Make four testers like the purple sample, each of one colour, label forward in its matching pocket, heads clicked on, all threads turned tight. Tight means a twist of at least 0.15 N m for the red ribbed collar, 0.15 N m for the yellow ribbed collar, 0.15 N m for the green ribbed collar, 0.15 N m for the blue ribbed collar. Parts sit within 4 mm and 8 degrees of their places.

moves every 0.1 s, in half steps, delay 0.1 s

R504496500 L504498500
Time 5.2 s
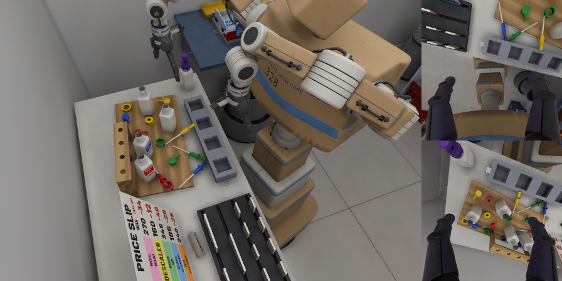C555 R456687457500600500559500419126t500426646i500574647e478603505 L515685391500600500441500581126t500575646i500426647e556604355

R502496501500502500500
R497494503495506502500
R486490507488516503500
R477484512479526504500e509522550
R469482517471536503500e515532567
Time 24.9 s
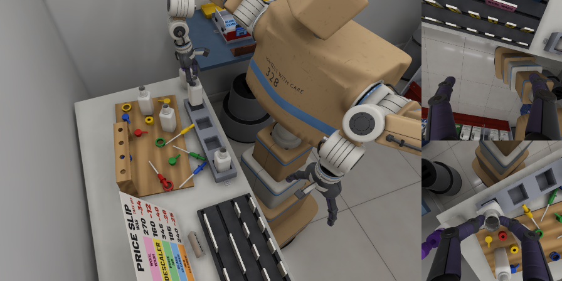C555 R480710463520598497483500401019t500482645i500518646e470626517 L561684327500600500441500581126t500575646i500426647e613604310

hold
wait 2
R500496500
hold
hold
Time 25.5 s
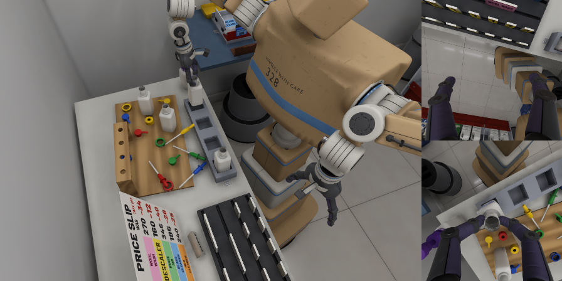C555 R480709463520598497483500401019t500482645i500518646e470625517 L561685327500600500441500581126t500575646i500426647e613604310

L502498501
hold
R504498500
R503510497500502500500
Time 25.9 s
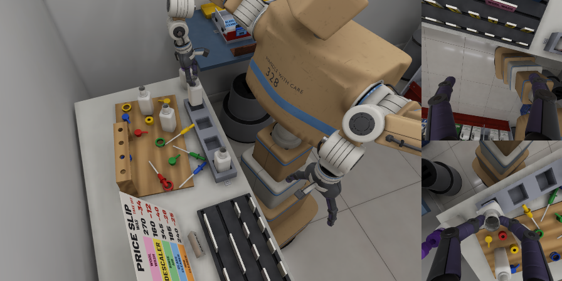C555 R480709463520598497483500401019t500482645i500518646e470625517 L561685327500600500441500581126t500575646i500426647e613604311

R503524497
R503538497500502500500e484528491
R503546499
R502542501
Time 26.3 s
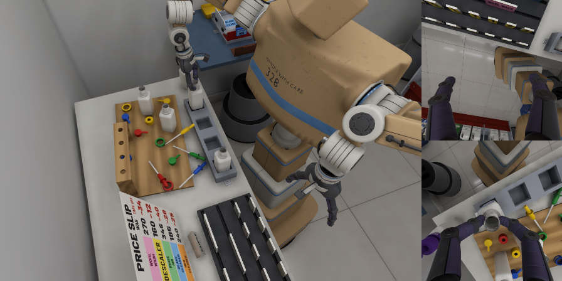C555 R480719462520598497482501402019t500482645i500518646e468630515 L561685327500600500441500581126t500575646i500426647e613604311

R502532501t500510496i500484494e489528495
R502518501t500504499i500494498
R502508501t500499500i500501500
R503502499t500497500i500503500
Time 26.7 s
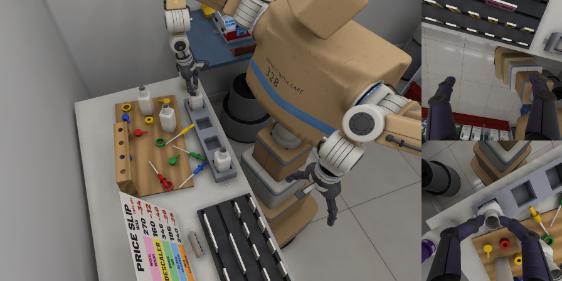C555 R480723462520598497482500402021t500481646i500519646e466634514 L561685327500600500441500581126t500575646i500426647e613604310

Rt500495500i500505500
Rt500491500i500509500
Ri500507500
Rt500496500
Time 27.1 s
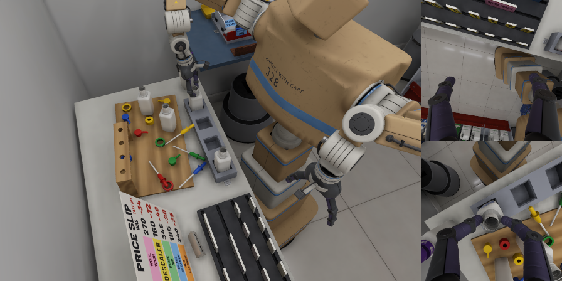C555 R480723462520598497482500402039t500472646i500527646e466634514 L561685327500600500441500581126t500575646i500426647e613604310

R502494501
R499482502
R492464503
R475442502496492505500
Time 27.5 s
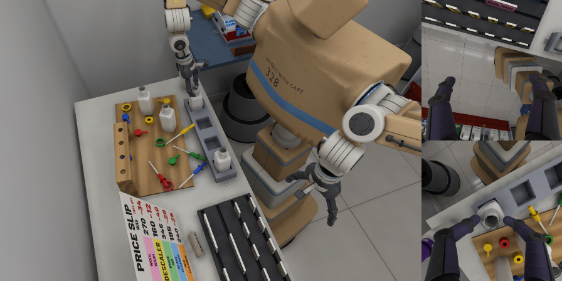C555 R479719462520598496482500402039t500472646i500528646e467633515 L561685327500600500441500581126t500575646i500426647e613604310

R455430504491478511500t500497500i500503500
R424442504483456523500
R397464506481438535500
R382484506481428544500
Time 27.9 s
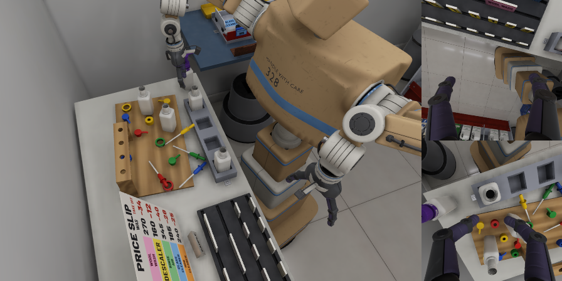C555 R463708463507599489511488401045t500469646i500530646e471632521 L561685327500600500441500581126t500575646i500426647e613604310

R378498506483426549500
R385508505489430550500
R395512507495436548500
R420510505496452540500
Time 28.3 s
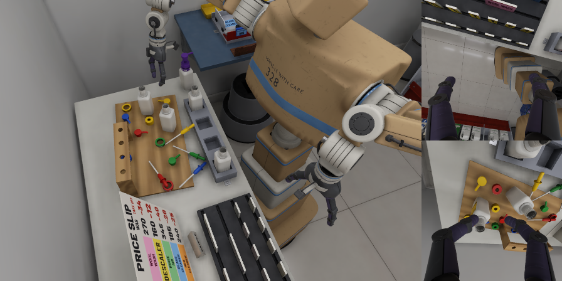C555 R438709463483596476563492422045t500469646i500531646e474638527 L561685327500600500441500581126t500575646i500426647e613604310

R453506504499472528500
R480502502500486515500
hold
R502498501
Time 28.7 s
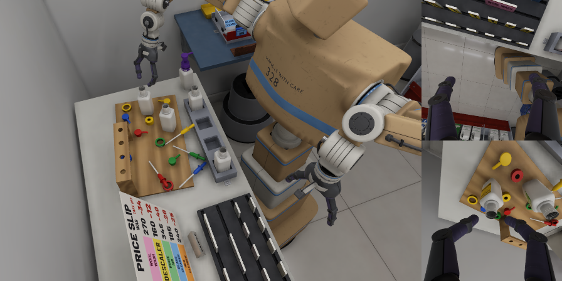C555 R431710464475593473573500432045t500469646i500531646e475641529 L561684327500600500441500581126t500575646i500426647e613604310

hold
R503496499502500501500
R500496496509494495500
R495494491518488488500
R487494486530478480500
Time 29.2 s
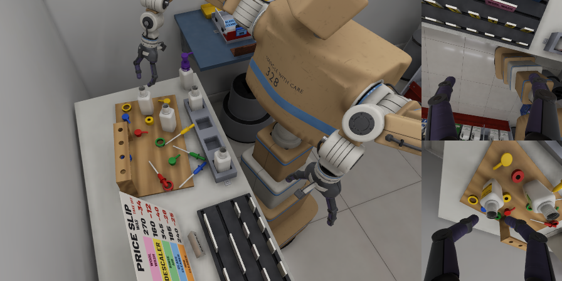C555 R430710464478594476575501434045t500469646i500531646e472637524 L561684327500600500441500581126t500575646i500426647e613604310

R483492479540470474500
R487492479534474476500
R494492484523482482500
R500494496510492491500
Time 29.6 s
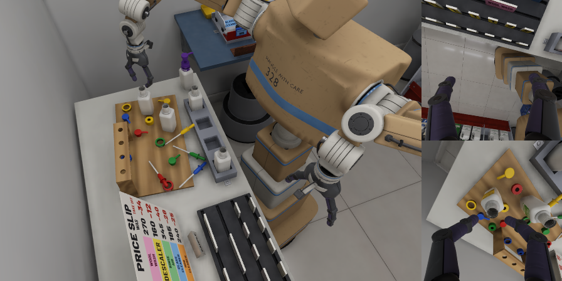C555 R427710460499600499587501450045t500469646i500531646e463627500 L561685327500600500441500581126t500575646i500426647e613604310

hold
hold
hold
R501508498
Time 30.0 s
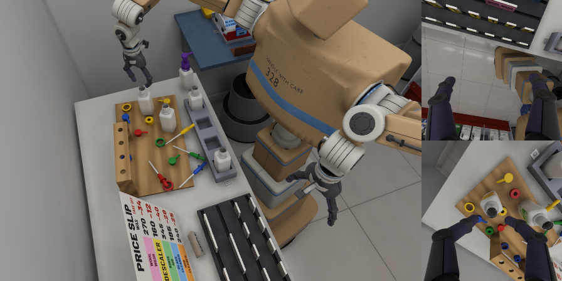C555 R427709460500600500587500451045t500469646i500531646e462627499 L561684327500600500441500581126t500575646i500426647e613604311

R501522498t500504500i500496500
R502538501500502500500
R502548501t500504500i500496500
R504540502t500504500i500496500e494516493
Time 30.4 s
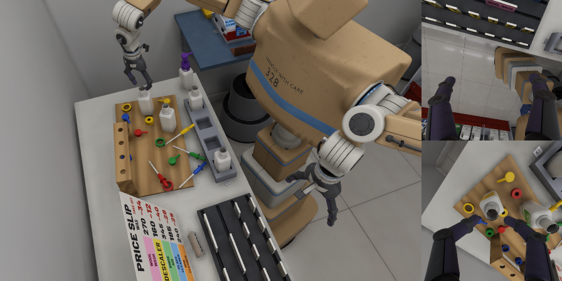C555 R427716460500600500587500450039t500472646i500528646e461631498 L561685327500600500441500581126t500575646i500426647e613604310

R502526501t500504500i500496500
R503512499t500504500i500496500
Rt500504500i500496500
Rt500504500i500496500
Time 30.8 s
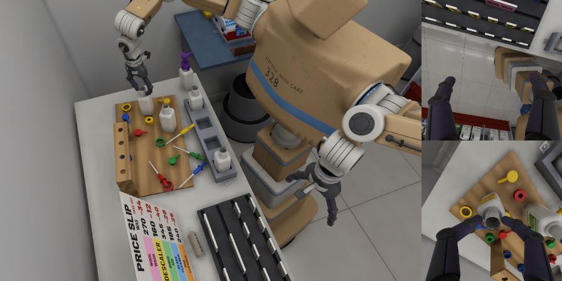C555 R427722460500600500587500450030t500477646i500523646e460632498 L561685327500600500441500581126t500575646i500426647e613604310

Rt500504500i500496500
Rt500504500i500496500
Rt500504500i500496500
Rt500502499i500496499
Rt500508497i500487495
R504494502t500513494i500479491
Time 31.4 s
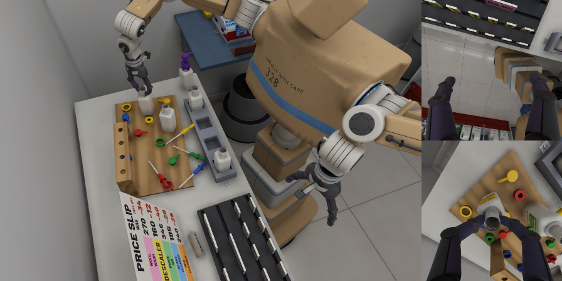C555 R427721460500600500587500450022t500481646i500520646e460632498 L561685327500600500441500581126t500575646i500426647e613604310

R504482502t500514494i500479491
R507464499500502500500t500514495i500479492
R526438496500510500500
R550418491500520500500e518454514
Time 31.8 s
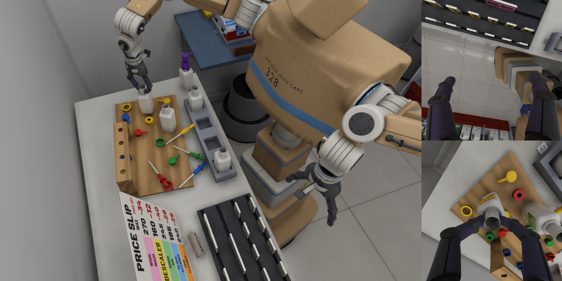C555 R428717460500600500586500449019t500482645i500518645e462629500 L561685327500600500441500581126t500575646i500426647e613604311

R575416489500530500500i500480492e525444517
R593420486500536500500e530442517
R606424482501540498500e532440512
R606430476501542498500e533438499
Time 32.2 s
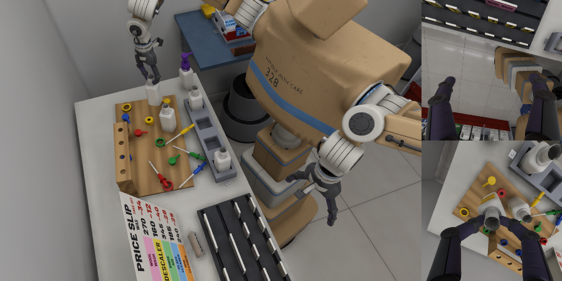C555 R447698456498600500570501428019t500482645i500518646e468617505 L561684327500600500441500581126t500575646i500426647e613604310

R607442468502542496500e531442489
R610452462502542496500e525452478
R599466458499538497500e515464470
R583480459499532497500
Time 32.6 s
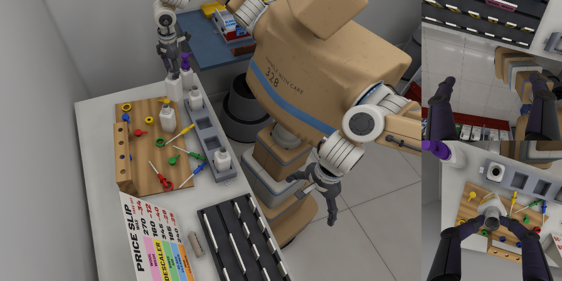C555 R466688450498600501549501413019t500482645i500518646e474606501 L561685327500600500441500581126t500575646i500426647e613604311

R569492462500526496500
R558502462499524497500
R563516449499530497500
R573530431499538497500
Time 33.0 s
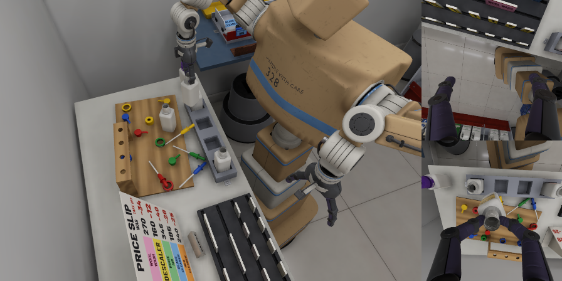C555 R479688441499600501530501405019t500482645i500518646e474603491 L561685327500600500441500581126t500575646i500426647e613604311

R569546421499540497500
R562560418499542497500
R551570417498542499500
R538568427498536499500
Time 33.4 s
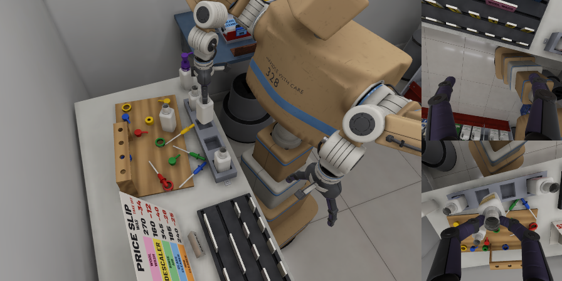C555 R494701422500600502497502400019t500482645i500518646e473606465 L561685327500600500441500581126t500575646i500426647e613604311

R525554448498526499500
R515534470496516500500
R508516486496508500500
hold
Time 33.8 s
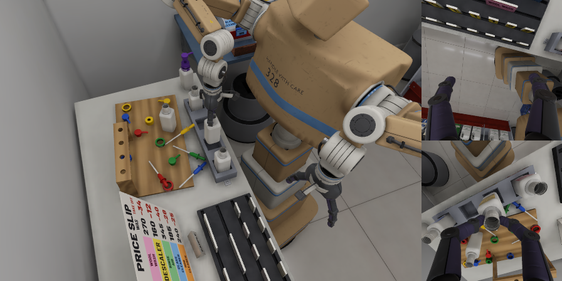C555 R498709413500600501483501401019t500482645i500518646e473612453 L561685327500600500441500581126t500575646i500426647e613604311

R499498502
hold
R500500504
R500512504
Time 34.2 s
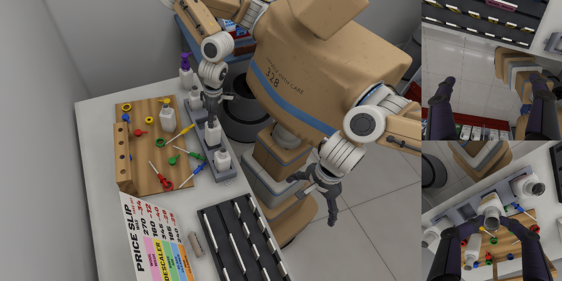C555 R498710413500600500483500401019t500482645i500518646e473612453 L561685327500600500441500581126t500575646i500426647e613604311

R499526506
R500540504e495526482
R500548504e496528479
R501542503e492530483
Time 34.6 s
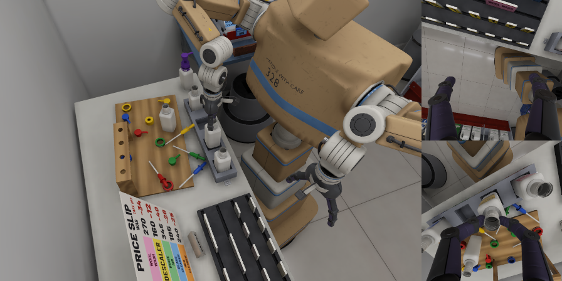C555 R498717413500600501483501401019t500482645i500518646e472617450 L561685327500600500441500581126t500575646i500426647e613604311

R501532503
R501516503
hold
hold
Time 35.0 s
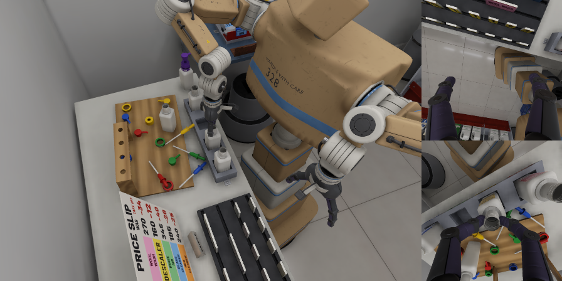C555 R498723413500600500483500401019t500482645i500518646e471621448 L561685327500600500441500581126t500575646i500426647e613604310

Rt500511496i500485495
Rt500504499i500495499
Rt500499500i500501500
Rt500497500i500503500
Rt500495500i500504500
Rt500491500i500508500
hold
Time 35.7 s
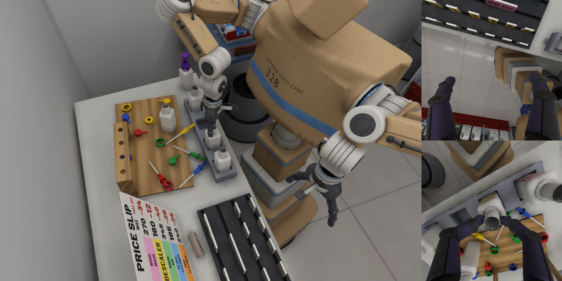C555 R498723413500600500483500401030t500476646i500523646e471621448 L561685327500600500441500581126t500575646i500426647e613604311

hold
hold
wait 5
R498498504
hold
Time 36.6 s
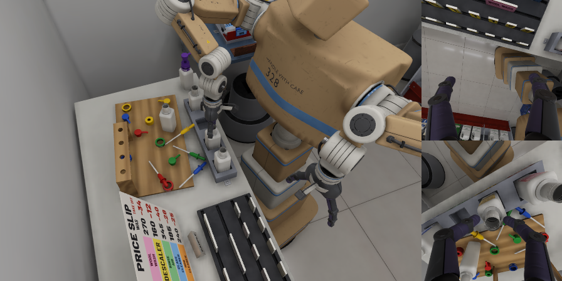C555 R498723413500600500483500401040t500471646i500528646e471621449 L561685327500600500441500581126t500575646i500426647e613604311

R500498504
hold
hold
R501480503
R498460504
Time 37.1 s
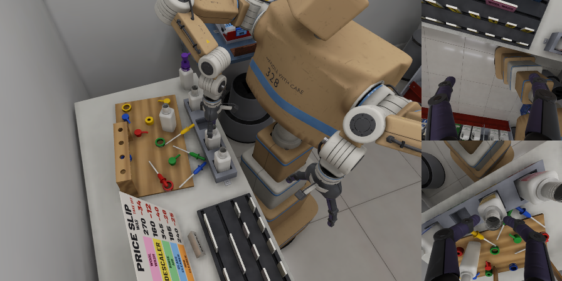C555 R497722414500600500483500401040t500471646i500528646e471620449 L561685327500600500441500581126t500575646i500426647e613604311

R486440512501502503500
R469430521502502505500t500498500i500502500
R437442540503504508500e497462562
R407466554503506512500e490476570
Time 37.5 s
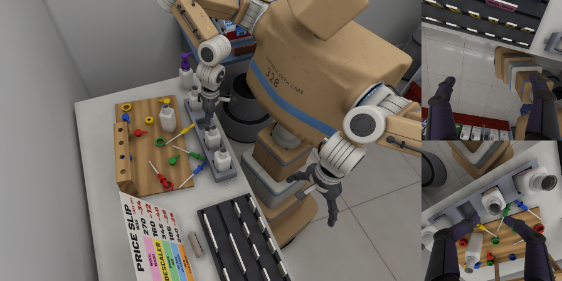C555 R492710416497600501482500402042t500470646i500529646e471611459 L561685327500600500441500581126t500575646i500426647e613604310

R393486563504508515500e486492568
R392498564504508517500e484504563
R393506563504508517500e483512556
R403510558504506515500e485514546
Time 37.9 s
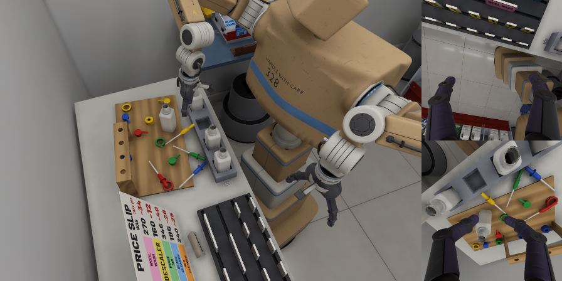C555 R466708431486599504476501403044t500469646i500530646e468612474 L561685327500600500441500581126t500575646i500426647e613604311

R429510543503504512500
R456506527501504509500
R479502513
hold
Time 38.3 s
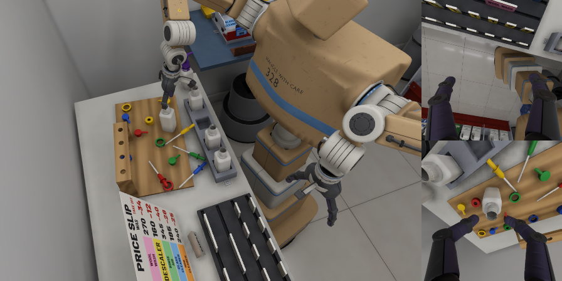C555 R455710437481598505473500404044t500469646i500530646e466614480 L561685327500600500441500581126t500575646i500426647e613604311

R501498503501500503500
R502498501
hold
R500508500500498500500
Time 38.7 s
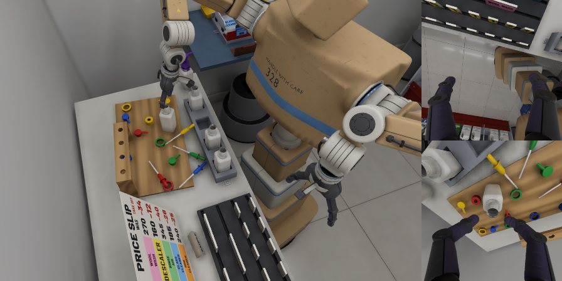C555 R455710437480598506473500404044t500469646i500530646e466614479 L561685327500600500441500581126t500575646i500426647e613604311

R499520502500496500500t500504500i500496500
R497538503500494500500
R493546501t500504500i500496500e479546493
R493540501499498502500t500504500i500496500e480544496
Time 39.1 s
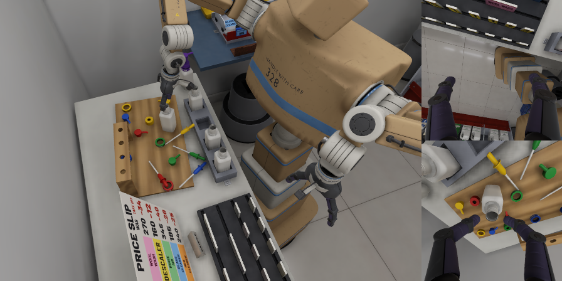C555 R454717437480598506476501403037t500473646i500527646e463620478 L561685327500600500441500581126t500575646i500426647e613604311

R497526503499498502500t500504500i500496500
R499512502t500504500i500496500
Rt500504500i500496500
Rt500504500i500496500
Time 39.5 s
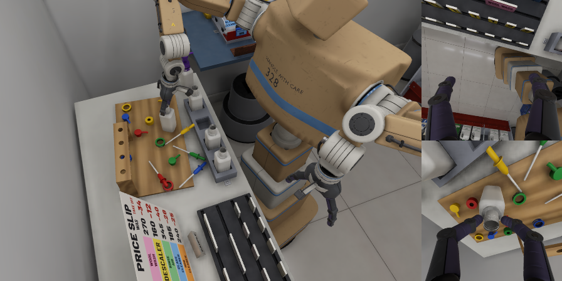C555 R453721437479598505477500403029t500477646i500523646e462623478 L561685327500600500441500581126t500575646i500426647e613604311

Rt500504500i500496500
Rt500504500i500496500
Rt500502499i500497499
Rt500507497i500488496
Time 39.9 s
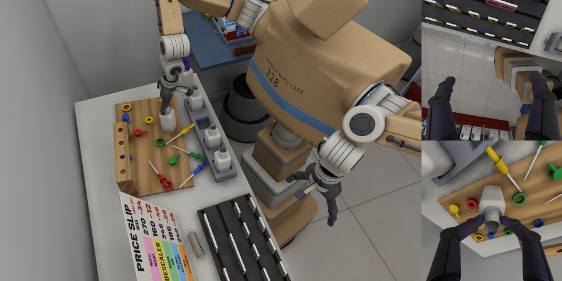C555 R453721437479598505477500403023t500481646i500520647e462623478 L561685327500600500441500581126t500575646i500426647e613604311

Rt500512495i500480492
Rt500514494i500479491
Rt500514495i500479492
R504498502
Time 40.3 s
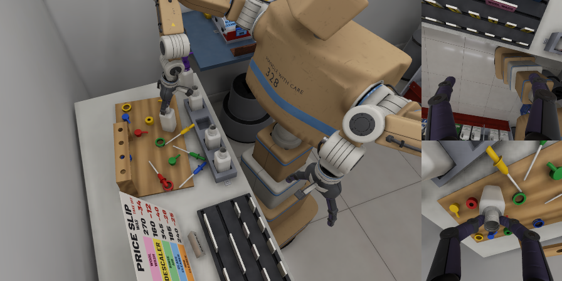C555 R453721437479598505477500403020t500482645i500518646e462623478 L561685327500600500441500581126t500575646i500426647e613604311

Rt500514495
hold
R502496501
hold
hold
